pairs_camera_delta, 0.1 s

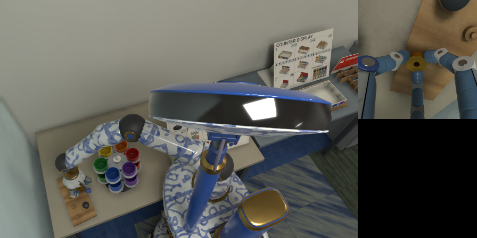R -443 307 1305, -7 57 82, -93 26 -26, 24, tips 0 -21 146, 17 9 146, -17 10 146. Base. Camera 1298, 7 -57 -82

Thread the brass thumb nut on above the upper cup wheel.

position x=+3 y=-13 z=-17 rotation rx=+0.1 ry=-0.5 rz=-0.6 grip=-15 thumb thumb_x=+0 thumb_y=+8 thumb_z=-3 index index_x=-10 index_y=-5 index_z=-5 middle middle_x=+12 middle_y=-7 middle_z=-6
